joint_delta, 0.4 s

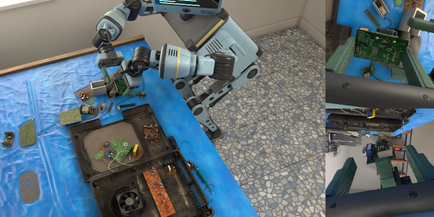R joints 149 -8 -102 44 -12 46 -80, 641 236 165, -2 93 -37, -95 -13 -28, 78. L joints 3 134 50 86 131 -67 31, 634 277 158, 32 -34 -88, 0 -93 36, 72. Torso joints 156. Camera 898 1287 1188, -27 -60 -75, -92 40 1

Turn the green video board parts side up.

R500495500500498492502496 L500499500500500500499490
